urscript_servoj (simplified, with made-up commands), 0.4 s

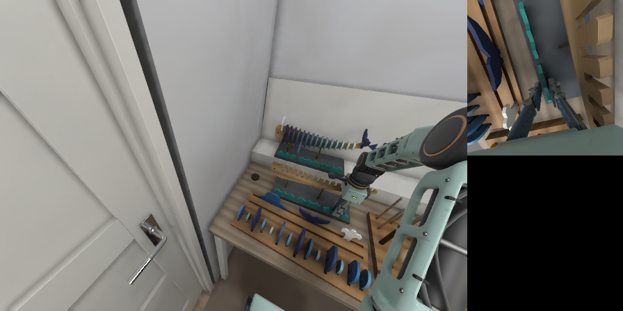R joints 11 43 6 96 -6 42 -92, 554 -61 50, 0 0 -100, 100 -1 0, 19. Torso joints 353. Base. Camera -4 173 699, 69 34 -64, 44 -90 0
servoj([0.1942, 0.7479, 0.1053, 1.6678, -0.1054, 0.7327, -1.6013])
rq_move(220)
set_torso([0.353])
set_base([0.000, 0.000, 0.0000])

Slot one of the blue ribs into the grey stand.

servoj([0.1954, 0.6155, 0.1214, 1.7068, -0.0938, 0.8251, -1.5869])
rq_move(190)
set_base([0.000, 0.000, -0.0002])
